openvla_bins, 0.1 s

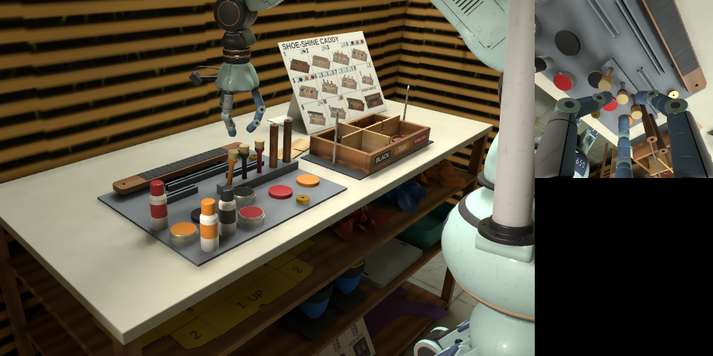R -68 -117 1112, -1 90 43, 37 -39 84, 38, tips 0 -27 146, 23 14 147, -24 14 147. Base. Camera 527, 2 -90 -43

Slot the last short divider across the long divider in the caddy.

124 134 123 128 129 128 69 128 128 128 128 128 128 128 128 128 128 128 128
